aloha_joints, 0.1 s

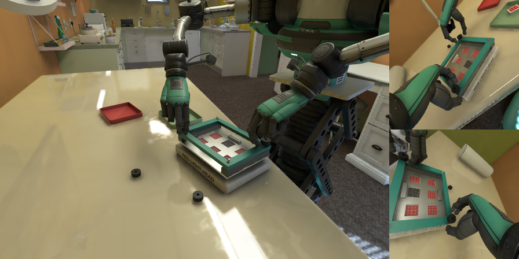R joints 86 51 -100 102 -93 38 172, 490 -97 95, 0 1 -100, 53 84 1, 37, tips 15 21 124, 24 73 125, 6 72 125, -10 40 66, -22 39 60. L joints 111 51 -133 139 -147 51 -95, 351 88 96, -1 0 -100, -90 44 1, 37, tips 15 -20 124, 24 -72 125, 6 -73 125, -10 -41 66, -22 -39 60. Torso joints 305. Base. Camera 780 372 380, -51 -72 -47, -82 58 1
[1.945, 0.890, -2.321, 2.429, -2.567, 0.897, -1.656, 0.39, 0.015, -0.020, 0.124, 0.024, -0.072, 0.125, 0.006, -0.073, 0.125, -0.010, -0.041, 0.066, -0.022, -0.039, 0.060, 1.509, 0.891, -1.750, 1.788, -1.628, 0.670, 3.010, 0.38, 0.015, 0.021, 0.124, 0.024, 0.073, 0.125, 0.006, 0.072, 0.125, -0.010, 0.040, 0.066, -0.022, 0.039, 0.060, 0.305, 0.000, 0.000, 0.000]

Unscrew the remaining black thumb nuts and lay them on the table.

[1.944, 0.895, -2.323, 2.429, -2.572, 0.894, -1.654, 0.39, 0.015, -0.020, 0.124, 0.024, -0.071, 0.125, 0.006, -0.073, 0.125, -0.010, -0.041, 0.066, -0.021, -0.039, 0.059, 1.510, 0.892, -1.749, 1.792, -1.630, 0.671, 3.014, 0.38, 0.016, 0.020, 0.124, 0.024, 0.072, 0.125, 0.006, 0.073, 0.125, -0.010, 0.040, 0.066, -0.021, 0.039, 0.060, 0.306, 0.000, 0.000, 0.000]
